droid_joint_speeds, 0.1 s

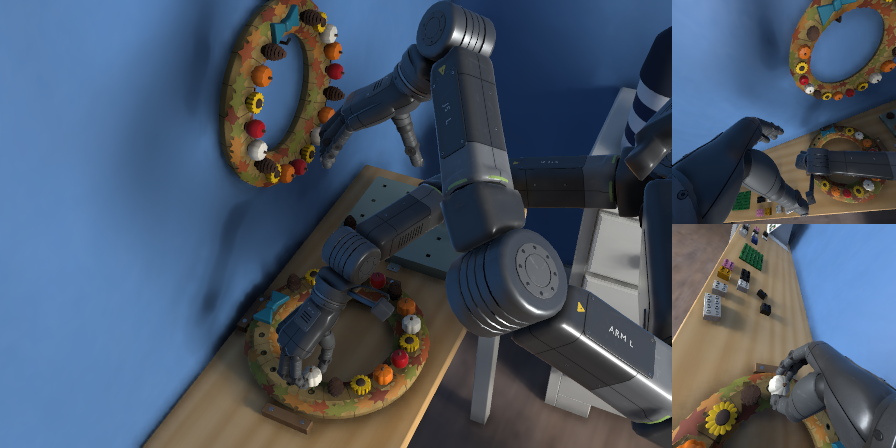R joints 84 11 -76 73 67 -60 10, 596 76 86, 0 0 -100, 64 77 0, 25, tips 15 25 124, 24 65 125, 6 65 125, -10 43 56, -22 42 51. L joints 137 9 -79 71 88 -102 62, 500 -12 481, 0 0 -100, -100 0 0, 96, tips 15 12 123, 21 -106 124, 4 -106 125, -13 -107 122, -28 -104 102. Torso joints 195. Base. Camera 315 853 1139, 21 -72 -66, -97 -23 -5

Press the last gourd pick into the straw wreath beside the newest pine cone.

[-0.04, 0.00, -0.01, -0.01, -0.03, 0.03, 0.00, 0.90, 0.000, 0.000, 0.000, 0.000, 0.000, 0.000, 0.000, 0.000, 0.000, 0.000, 0.000, 0.000, 0.000, 0.000, 0.000, 0.00, 0.00, 0.00, 0.00, 0.00, 0.00, 0.00, 0.00, 0.000, 0.000, 0.000, 0.000, 0.000, 0.000, 0.000, 0.000, 0.000, 0.000, 0.000, 0.000, 0.000, 0.000, 0.000, 0.000, 0.000, 0.000, 0.00]
